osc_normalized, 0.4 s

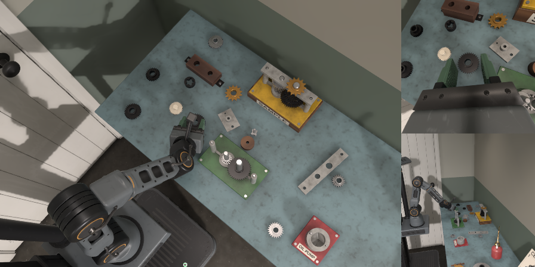R 491 36 85, 72 40 -57, 49 -87 2, 49. Base. Camera 287 -322 1251, 16 26 -95, 65 -76 -10

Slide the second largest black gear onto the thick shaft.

[0.004, 0.027, -0.048, -0.010, 0.005, 0.029, -0.04, 0.000, 0.000, 0.000]
